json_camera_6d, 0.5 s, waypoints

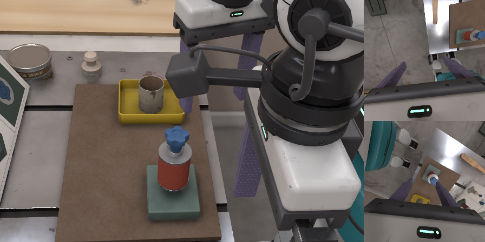R 47 -38 688, -7 73 68, -92 22 -33, 80. L 74 118 442, -7 73 68, -9 -68 73, 128. Base. Camera 685, 7 -73 -68
{"right": {"position": [0.047, -0.038, 0.688], "rotation": [0.393, 0.646, -0.655, -0.917, 0.219, -0.334], "gripper": 0.080}, "left": {"position": [0.074, 0.118, 0.442], "rotation": [-0.994, 0.008, -0.110, -0.086, -0.680, 0.728], "gripper": 0.128}, "base": [0.000, 0.000, 0.000]}

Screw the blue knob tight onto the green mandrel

{"done": true}
